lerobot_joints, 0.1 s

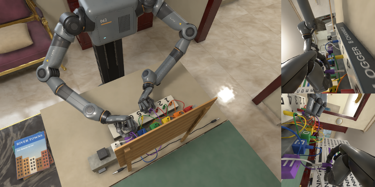R joints 19 51 -33 93 -24 12 18, 679 -179 1055, 93 11 -36, 4 92 38, 1, tips 16 33 108, 25 55 109, 6 45 63, -14 43 56. L joints 55 47 -97 99 -56 -49 69, 575 -12 951, 93 5 -36, -17 93 -31, 1, tips 16 -32 108, 25 -54 109, 6 -45 63, -14 -43 56. Torso joints 722. Base. Camera 931 -297 1896, -44 26 -86, 47 88 3
{"right_j1.pos": 19.1, "right_j2.pos": 51.3, "right_j3.pos": -32.5, "right_j4.pos": 93.4, "right_j5.pos": -23.8, "right_j6.pos": 12.5, "right_j7.pos": 18.1, "right_grip.pos": 1, "right_thumb_x.pos": 15.9, "right_thumb_y.pos": 33.0, "right_thumb_z.pos": 107.7, "right_index_x.pos": 24.7, "right_index_y.pos": 55.1, "right_index_z.pos": 109.3, "right_middle_x.pos": 5.6, "right_middle_y.pos": 44.9, "right_middle_z.pos": 62.7, "right_ring_x.pos": -13.6, "right_ring_y.pos": 42.7, "right_ring_z.pos": 56.1, "left_j1.pos": 55.3, "left_j2.pos": 46.6, "left_j3.pos": -97.0, "left_j4.pos": 99.1, "left_j5.pos": -55.6, "left_j6.pos": -49.1, "left_j7.pos": 69.0, "left_grip.pos": 1, "left_thumb_x.pos": 16.3, "left_thumb_y.pos": -32.3, "left_thumb_z.pos": 108.2, "left_index_x.pos": 24.6, "left_index_y.pos": -54.4, "left_index_z.pos": 109.4, "left_middle_x.pos": 5.6, "left_middle_y.pos": -44.8, "left_middle_z.pos": 63.0, "left_ring_x.pos": -13.6, "left_ring_y.pos": -43.5, "left_ring_z.pos": 56.2, "t1.pos": 721.7, "forward.pos": 0.0, "left.pos": 0.0, "turn_left.pos": 0.0}

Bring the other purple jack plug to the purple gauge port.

{"right_j1.pos": 18.5, "right_j2.pos": 48.6, "right_j3.pos": -32.3, "right_j4.pos": 91.4, "right_j5.pos": -24.2, "right_j6.pos": 13.4, "right_j7.pos": 15.9, "right_grip.pos": 0, "right_thumb_x.pos": 19.7, "right_thumb_y.pos": 45.0, "right_thumb_z.pos": 102.6, "right_index_x.pos": 23.7, "right_index_y.pos": 43.2, "right_index_z.pos": 102.2, "right_middle_x.pos": 5.6, "right_middle_y.pos": 45.6, "right_middle_z.pos": 62.0, "right_ring_x.pos": -13.6, "right_ring_y.pos": 42.6, "right_ring_z.pos": 56.1, "left_j1.pos": 55.3, "left_j2.pos": 46.6, "left_j3.pos": -97.0, "left_j4.pos": 99.1, "left_j5.pos": -55.6, "left_j6.pos": -49.2, "left_j7.pos": 68.9, "left_grip.pos": 0, "left_thumb_x.pos": 18.4, "left_thumb_y.pos": -45.3, "left_thumb_z.pos": 102.2, "left_index_x.pos": 23.5, "left_index_y.pos": -41.6, "left_index_z.pos": 100.6, "left_middle_x.pos": 5.6, "left_middle_y.pos": -44.8, "left_middle_z.pos": 63.2, "left_ring_x.pos": -13.6, "left_ring_y.pos": -44.1, "left_ring_z.pos": 55.4, "t1.pos": 721.7, "forward.pos": 0.0, "left.pos": 0.0, "turn_left.pos": 0.0}
